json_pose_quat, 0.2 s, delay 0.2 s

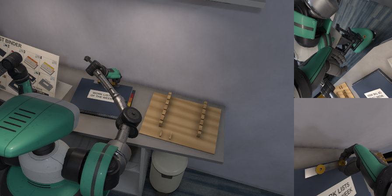R 656 -33 915, 4 -1 -100, 79 -61 4, 19, tips 13 28 124, 24 58 124, 5 66 125, -10 43 56, -22 42 51. L 300 167 1099, 38 -43 -82, 91 2 41, 12, tips 15 -33 124, 21 -60 125, 4 -60 125, -12 -61 122, -27 -63 109. Base. Camera -311 -416 2050, 62 12 -77, 24 -97 5
{"right": {"position": [0.656, -0.033, 0.915], "rotation": [0.014, 0.897, 0.441, 0.014], "gripper": 0.019, "thumb": [0.013, 0.028, 0.124], "index": [0.024, 0.058, 0.124], "middle": [0.005, 0.066, 0.125], "ring": [-0.010, 0.043, 0.056], "little": [-0.022, 0.042, 0.051]}, "left": {"position": [0.300, 0.167, 1.099], "rotation": [0.301, 0.701, 0.646, -0.009], "gripper": 0.012, "thumb": [0.015, -0.033, 0.124], "index": [0.021, -0.060, 0.125], "middle": [0.004, -0.060, 0.125], "ring": [-0.012, -0.061, 0.122], "little": [-0.027, -0.063, 0.109]}, "base": [0.000, 0.000, 0.000]}

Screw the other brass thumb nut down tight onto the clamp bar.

{"right": {"rotation": [0.014, 0.898, 0.440, 0.014], "gripper": 0.029, "thumb": [0.015, 0.024, 0.124], "index": [0.024, 0.067, 0.125], "middle": [0.006, 0.069, 0.125], "ring": [-0.010, 0.041, 0.061], "little": [-0.022, 0.040, 0.055]}, "left": {"index": [0.021, -0.061, 0.126], "ring": [-0.012, -0.062, 0.122], "little": [-0.027, -0.062, 0.109]}}
